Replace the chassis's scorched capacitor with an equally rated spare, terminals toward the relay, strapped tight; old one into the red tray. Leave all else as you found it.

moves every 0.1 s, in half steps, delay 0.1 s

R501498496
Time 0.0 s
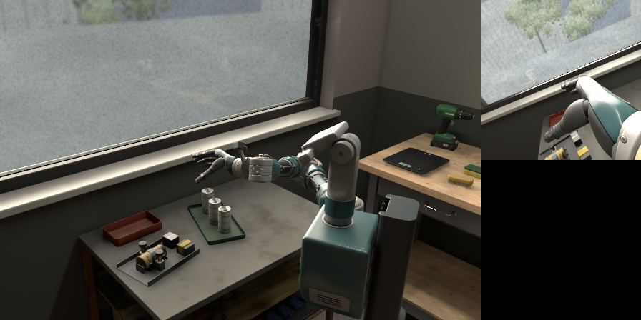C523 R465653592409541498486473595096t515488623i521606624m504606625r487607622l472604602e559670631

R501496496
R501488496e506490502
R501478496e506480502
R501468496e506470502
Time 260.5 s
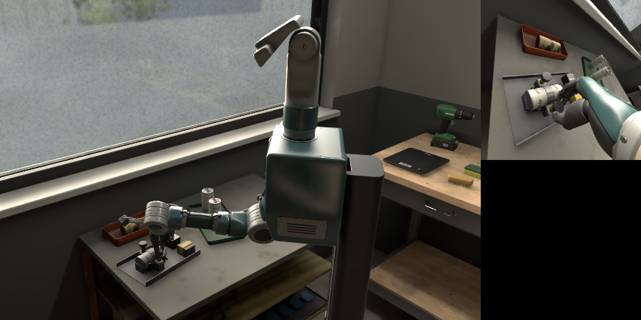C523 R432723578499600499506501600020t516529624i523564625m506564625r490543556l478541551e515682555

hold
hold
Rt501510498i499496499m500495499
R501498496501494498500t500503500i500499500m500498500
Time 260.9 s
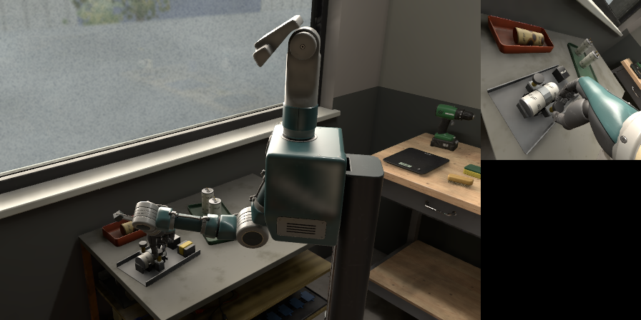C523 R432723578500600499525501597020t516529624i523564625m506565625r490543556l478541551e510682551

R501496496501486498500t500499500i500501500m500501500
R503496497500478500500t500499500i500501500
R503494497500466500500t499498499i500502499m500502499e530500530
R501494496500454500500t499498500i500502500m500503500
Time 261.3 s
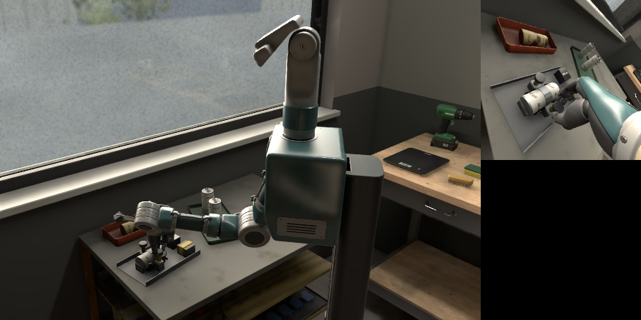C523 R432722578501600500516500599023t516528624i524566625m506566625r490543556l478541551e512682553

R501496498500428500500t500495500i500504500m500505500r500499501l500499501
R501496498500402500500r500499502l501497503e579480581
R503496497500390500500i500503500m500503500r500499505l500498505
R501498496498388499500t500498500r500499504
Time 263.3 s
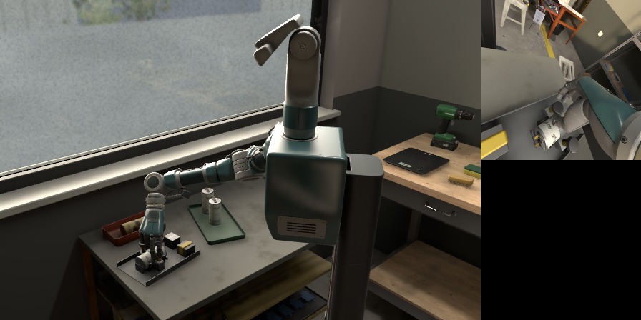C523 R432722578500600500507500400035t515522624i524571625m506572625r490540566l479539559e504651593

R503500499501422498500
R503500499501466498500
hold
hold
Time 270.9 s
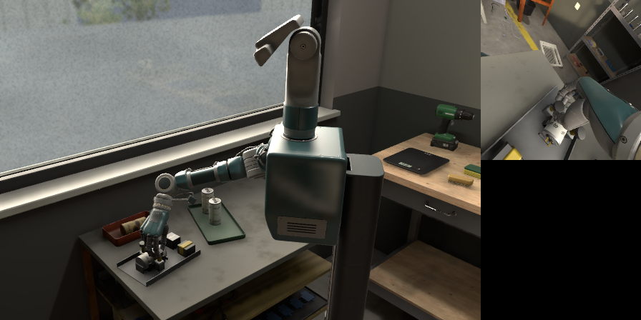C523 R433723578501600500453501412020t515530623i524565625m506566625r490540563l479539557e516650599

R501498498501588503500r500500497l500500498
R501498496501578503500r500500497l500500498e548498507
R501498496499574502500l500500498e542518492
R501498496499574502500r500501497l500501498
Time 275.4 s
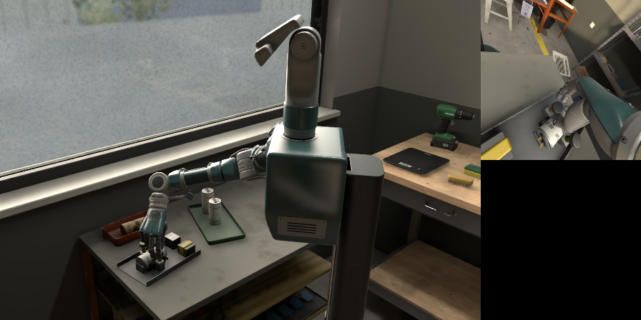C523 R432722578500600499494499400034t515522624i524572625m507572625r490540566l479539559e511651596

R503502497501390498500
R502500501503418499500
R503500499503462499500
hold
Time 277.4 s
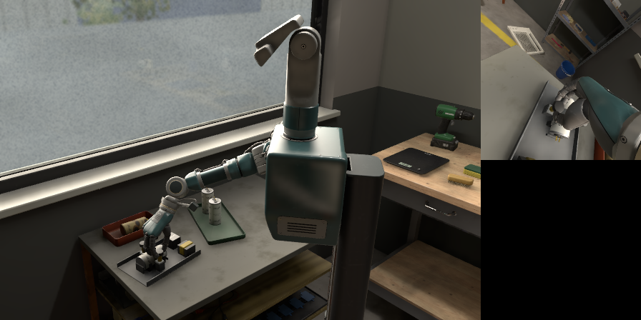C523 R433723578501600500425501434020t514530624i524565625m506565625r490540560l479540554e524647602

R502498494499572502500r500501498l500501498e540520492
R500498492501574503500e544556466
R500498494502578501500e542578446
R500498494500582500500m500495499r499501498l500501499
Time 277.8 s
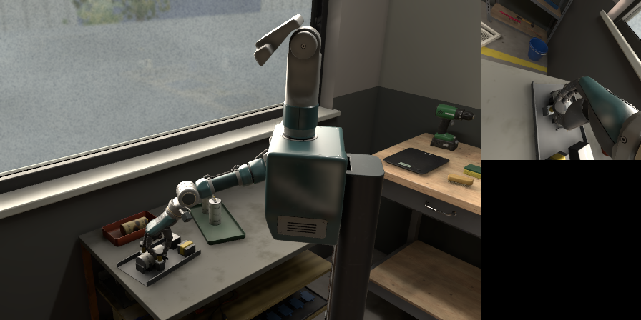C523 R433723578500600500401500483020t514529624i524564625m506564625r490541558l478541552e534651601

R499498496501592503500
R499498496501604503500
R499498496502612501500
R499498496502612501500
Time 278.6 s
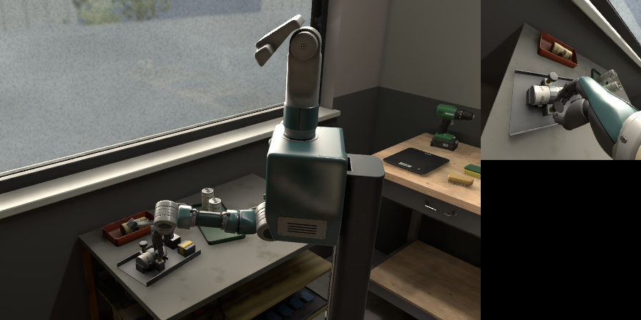C523 R433723578499600500481500598020t514529624i524564625m506564625r490542556l478542551e525682560

R500496494501574498500
R500496494501530498500
hold
R502496494500500500500
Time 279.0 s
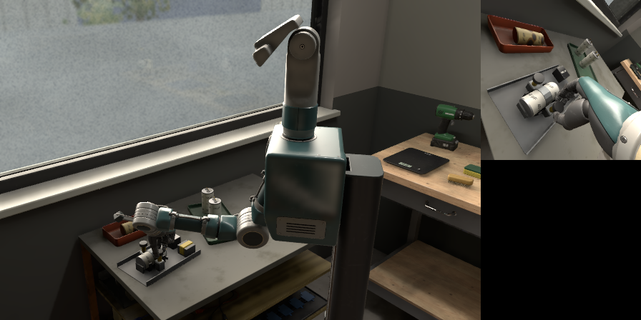C523 R433723578500600500525500597020t514529624i524564625m506564625r490542556l478542551e511682551

hold
Rt502510497i499495498r500501500
R501498496500498500500t501504499i500498499m500498499
R501498498500496500500t500499500i500499500m500501500r500499500
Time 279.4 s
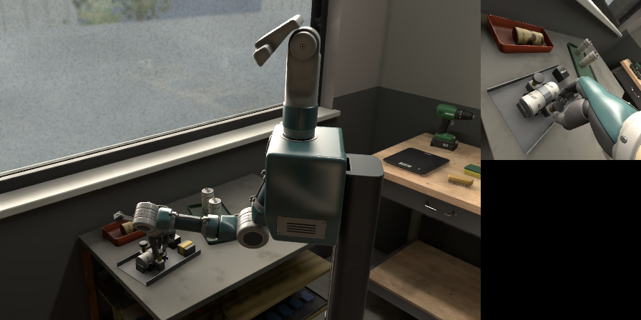C523 R433723578500600500524500597020t514530624i524565625m506565625r490542556l478542551e510682551

R501496498500488500500t500498500i500501500r500499500
R501496498500480500500t500498500i500501500m500501500
R501496498500470500500t500497500i500502500m500502500
R501494498500458500500t500495500i500504500m500505500
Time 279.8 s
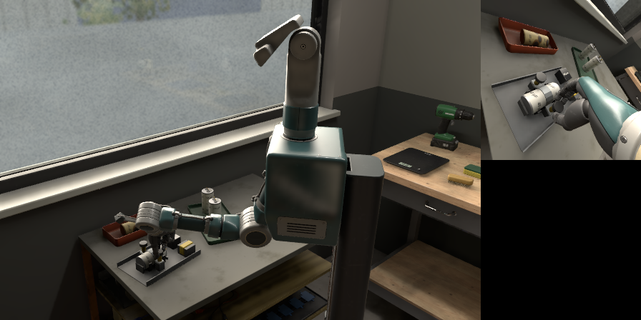C523 R433723578500600500513500599024t514527624i524567625m506567626r490541556l478542551e512682552

R503496499500434500500i500504500m500506499r500499502l500500503e558494556
R503496499500408500500m500504500r500499506l501498505
R504498499498392499500t501498501i500502500m500501500r500499505l500499503
R503498497498388499500l501498505e575452603
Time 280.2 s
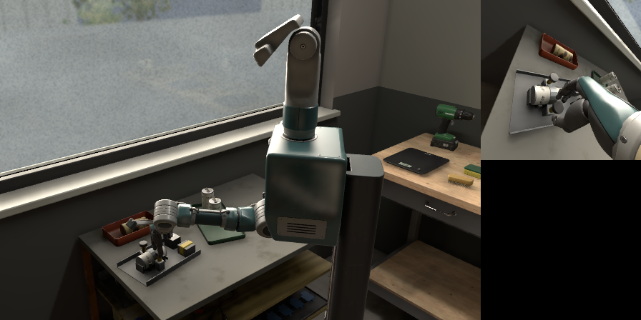C523 R433722578500600500459500591034t514523624i524571625m506573625r490540560l478540555e524681563

R501498496500388500500r500500502l501498503
R501498496500390500500r500500502l501499503
R501500498498396499500r500500502l500500502
R502498501498402499500r500500502
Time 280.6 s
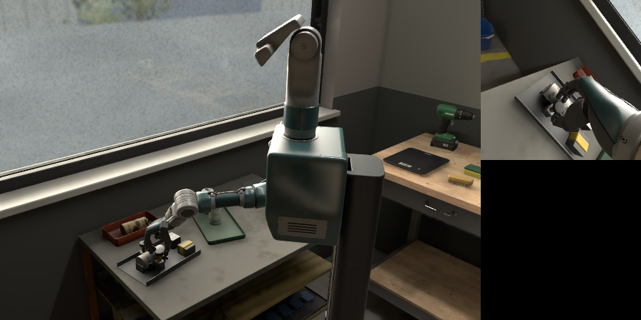C523 R433722578501600501405501531035t515522625i524572625m506572625r490540563l479539559e537669585

R501496503498410499500r500500502
R501496503497420501500
R501498503497428501500
R501498503498430499500
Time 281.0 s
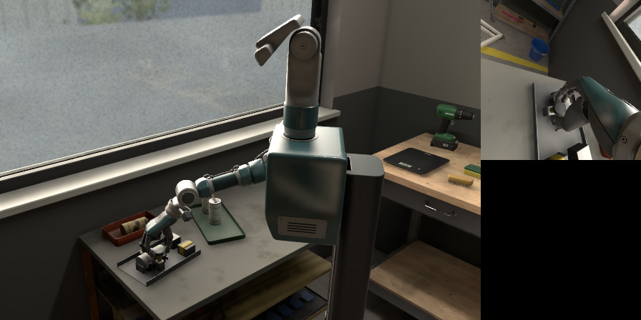C523 R433722578501600501405501467035t515522625i524572625m506572625r490540565l478539560e534651600

R499496502498426499500
R500496500498422499500
R501498498498414499500
R501498496500400500500
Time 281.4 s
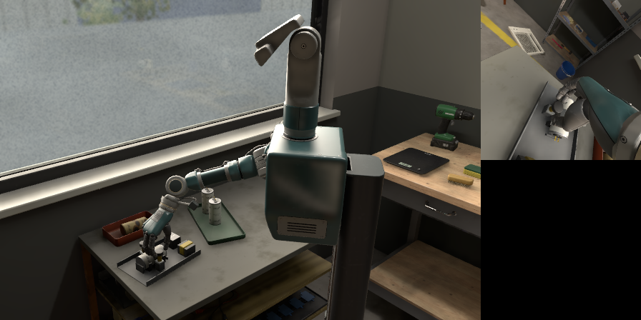C523 R433722579501600500438500422035t515522625i524572625m506572625r490540565l478539560e525649601

R499498496500392500500
R499500497500388500500
R501502498501388498500e386484456
R503502499501388498500
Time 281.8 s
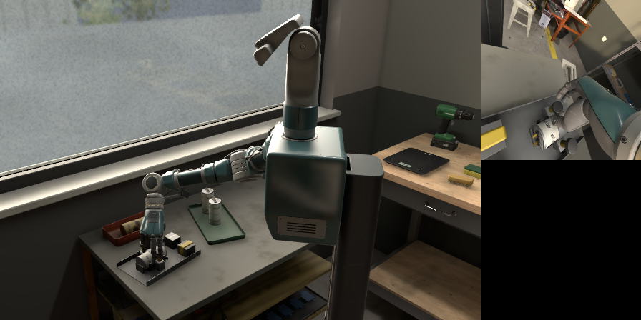C523 R432722578499600499513499401035t515522625i524572625m506572625r490540565l478539560e506651594

R502500501501414498500
R503500499501458498500
R504500499503488499500
hold
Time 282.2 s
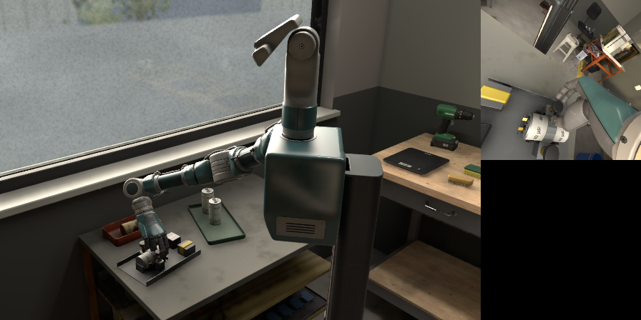C523 R432723578500600499559499419035t515522625i524572625m506572625r490540565l478539560e490648586

hold
R503498499502508501500t500507500i500494500m500494500
R504496499500518500500t500512500i500489500m500489500
R504498499500534500500t500512500i500488500m500488500
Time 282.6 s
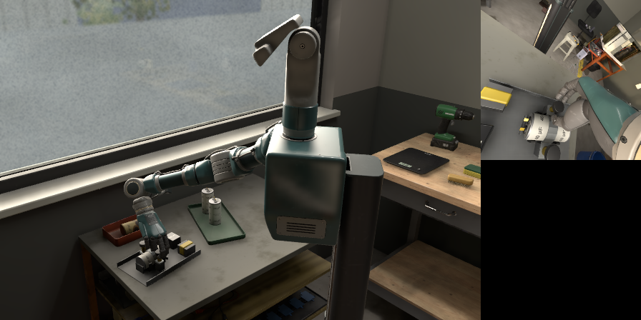C523 R432723578500600500556500417029t515525625i524569625m506569625r490540565l478539560e491648587

R503500499502552501500t500503499i499499499m500499499e536504524
R503500499502578501500t501508497i499499498m500497497r500501498l501500498
R503502499501600503500t502513495i498497498m500495496r500500497
R503500499501610503500t501513496i499495499r500500497l501500497
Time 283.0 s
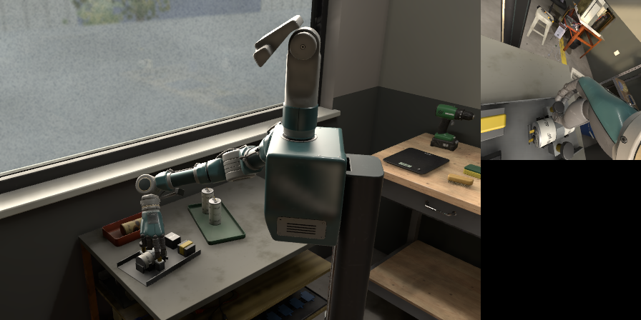C523 R432723578501600500513500401021t515530624i524565625m506566625r490540564l479539559e500649592

R503498497499610502500i499494499m499493498r500500497e601492540
R501498496499604502500r500500497l501500497
R501498498501596503500i499493498r500500497
R501498498501586503500m500493498r500500497l500500498
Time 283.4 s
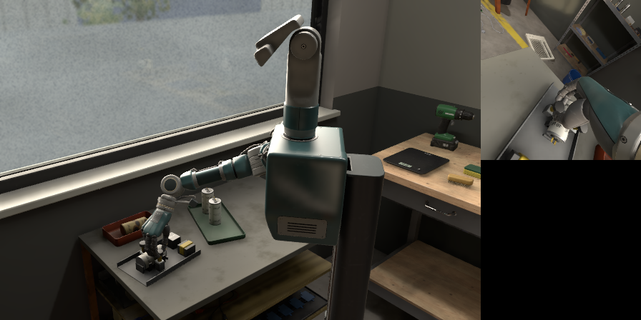C523 R433723578501600500438501421020t515530624i524565625m506566625r490540561l479539555e520649601

R501498496501576503500r500501497l500500498e547500504
R501498496499570502500e543520490
R501498496499570502500t500511497i499495499m500494498l500501498
R500498494502572501500t500508498i499497499m500495498r499501499
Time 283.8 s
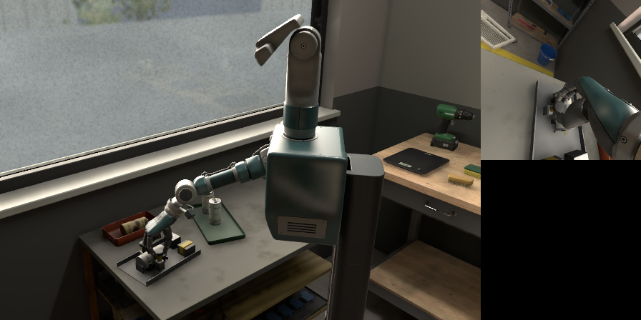C523 R433723578501600500406500467020t515530624i524564625m506566625r490541558l479539553e531648602

R500498494502574501500t500510497i499496499
R499498496501580503500t501511497i499495499m500494498r500501499l500501499e520572443
R499498496501594503500t501513497m500493498r500501499
R501498496502606501500l500501499
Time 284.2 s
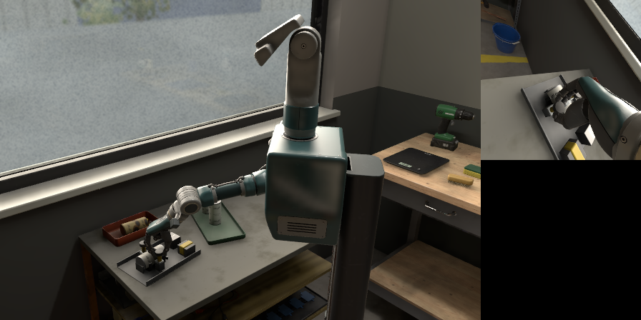C523 R433723578500600499403500524020t514530624i524564625m506566625r490542557l478541552e537659594

R501498498502612501500t502513496r500501499
R499498497502614501500i499494498m500493497e441568395
R501498498500612500500
R501498498501612498500
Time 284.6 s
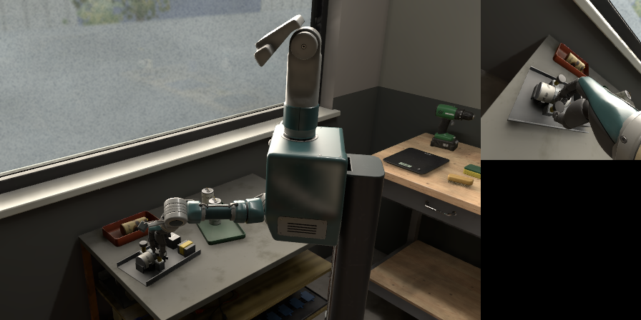C523 R433723578499600499452500588020t515530624i524564625m506565625r490543556l478541551e530677572

R501498496501612498500
R502498494503594499500e413502435
R502496494503550499500
R501496496501514498500t500510497i499495499m500494498
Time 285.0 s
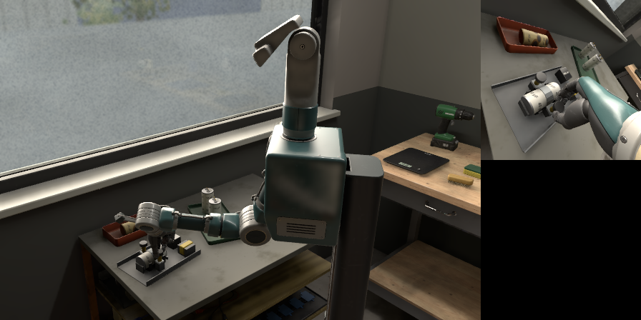C523 R432723578500600500522500597020t515530624i524565625m506566625r490543556l478541551e512682554

R503496497t500509498i500496499
R503496497500500500500t499508498m500495498
hold
R501498496
Rt500505499i499498499m500497499
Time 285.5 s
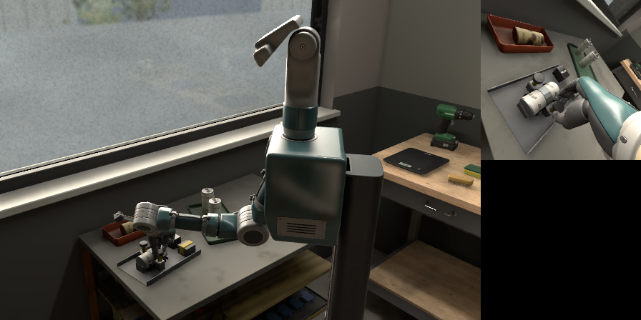C523 R433723578500600500525500597020t515530624i524565625m506566625r490543556l478541551e510682553

R503498497500496500500t500501500i500499500m500499500
R503498499500492500500t500499500i500501500m500501500
R503496499500486500500t500498500i500501500m500501500
R503496499500476500500t500498500i500502500m500502500
R503494499500464500500t500497500i500503500m500503500
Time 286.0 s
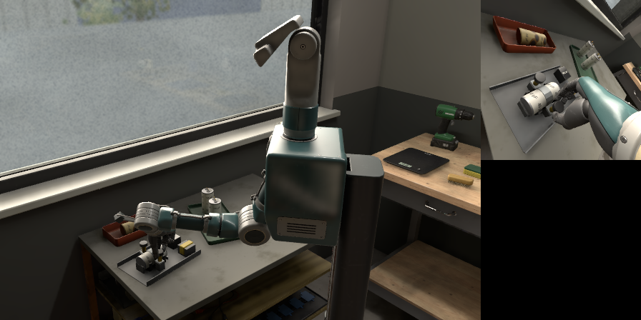C523 R433723578500600500519500598024t515528624i524566625m506567625r490543556l478541551e512682554

R501494498500446500500t500495500i500505500m500504500r500499502l500499501
R503496499500420500500r500499503l500499503
R503498499500398500500t500497500r500498507l501497504e581474588
R503498497500390500500i499501500r500499506l501499505
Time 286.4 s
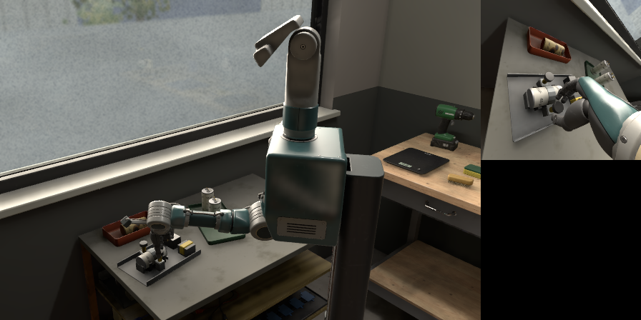C523 R433722578500600500478500597032t515523624i524571625m506571625r490542557l478541552e522681562

R501498496498388499500
R501498496498388499500t500499500r500500502l500500502e548422607
R501498498498392499500r500500502l500500502
R503498499498400499500r500500502
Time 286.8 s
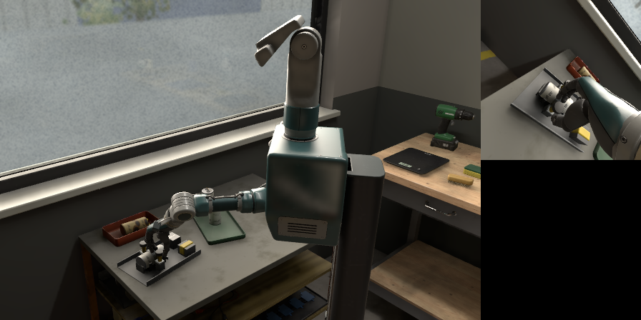C523 R433722578501600500413500549034t515522624i523572625m506571625r490541563l479539557e536669584

R502498501498406499500r500500502l500500502
R501496503497416501500
R501496504497428501500
R501496503498432499500
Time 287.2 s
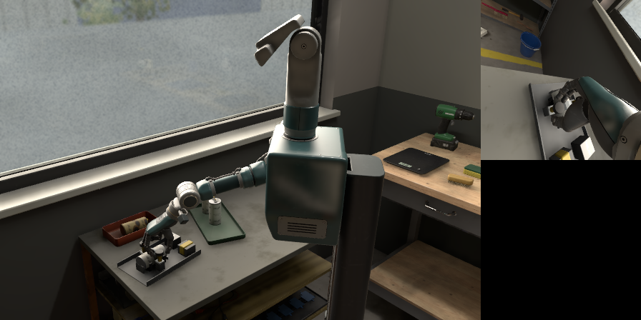C523 R433722578501600500402501480035t515522624i523572625m506571625r490540566l478539559e534651601

R499498502498430499500l501500500
R500498500500426500500
R501498496498422499500
R499496496498412499500
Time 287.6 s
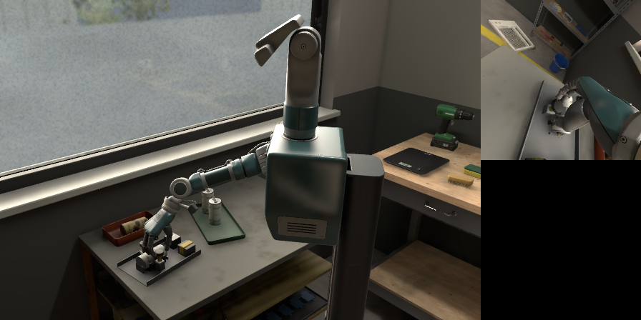C523 R433722579501600501425501434035t515522624i523572625m506571625r490540566l479539559e526648602

R499496497498398499500
R501500498500390500500
R501502498500388500500
R501502496501388498500e389484454
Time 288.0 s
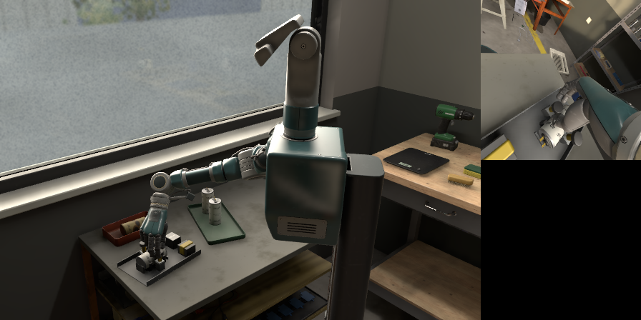C523 R433722578500600500488500401035t515522624i523572625m506571625r490540566l479539559e510651596

R501502496501392498500
R502500501501426498500
hold
R506500502503494499500
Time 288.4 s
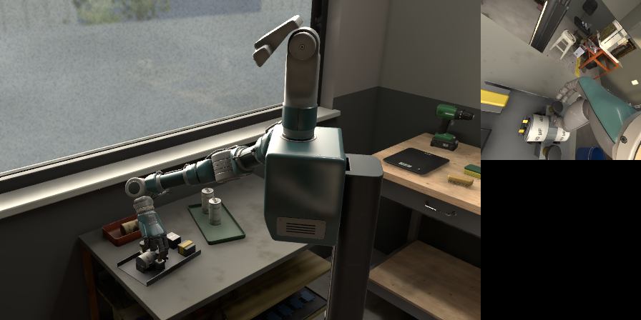C523 R432723578500600499557499418035t515522624i523572625m506571625r490540566l479539559e491648587

R504500499
Rt500501500i500499500m500498500
R501498496502506501500t500507500i500493500m500492500
R503496499502516501500t500512500i500489500m500488500
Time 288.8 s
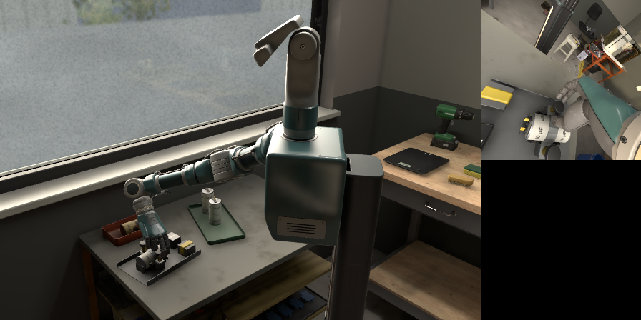C523 R433723579500600499559499419034t515522624i523572625m506571625r490540566l479539559e490648587

R504498499500532500500t500511500i500488500m500492500
R504498499500548500500t500500499i500501500m500498499e533500521
R503500499501572503500t501505498i499500499m499497497r500500499l500500499
R503502499501596503500t502511496i499498498m499494496r500500497l500500497
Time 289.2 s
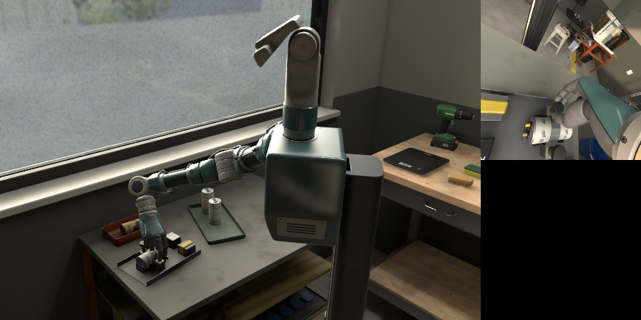C523 R433723578501600500540499408022t514528625i524564626m507565627r490540566l479539559e495648590

R503500499501608503500t502512496i499495498m499493497
R503498499501610503500t501513497i499493498m500492498r500500497l501500497
R503498499499604502500t501512497r500500497l501501498e589484536
R501498498499596502500l501501498
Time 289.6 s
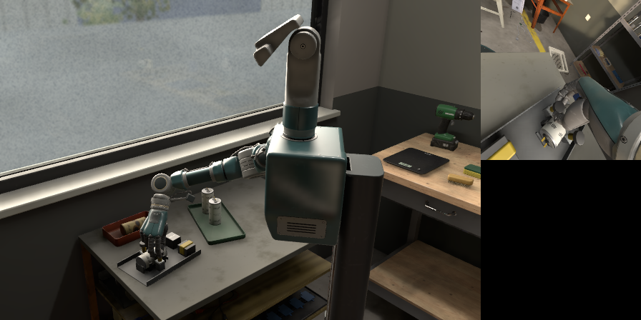C523 R433723578500600500466501406020t515530623i523565625m506565625r490540563l479539556e515649599

R501498498502588501500r500500497l500500498
R501498496501580503500
R502498494501574503500m500492497r499500497l500500498e542510499
R500498494499572502500e546548473
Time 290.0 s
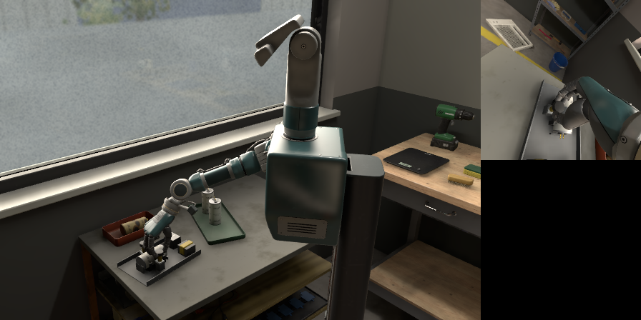C523 R433723578501600500415501447020t515529624i523565625m506565626r491540560l479539554e527645604

R500498494499576502500e547574452
R500498494501582503500r500501499l500501499
R500498494502590501500
R499498496502602501500
